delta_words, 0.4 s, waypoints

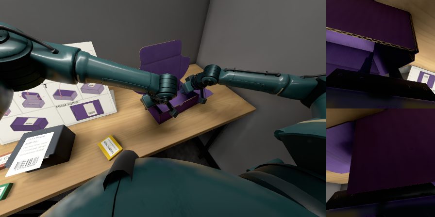R 110 378 480, -33 77 54, -84 1 -54, 3. L -55 356 360, -31 81 50, -83 3 -56, 39. Base. Head -16 48. Camera 399, 0 74 68, 100 0 0

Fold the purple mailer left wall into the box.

R down 12 near 1 tipaway 1 ccw 1 close 3 L left 9 down 4 near 5 tipaway 0 close 27 B499500500
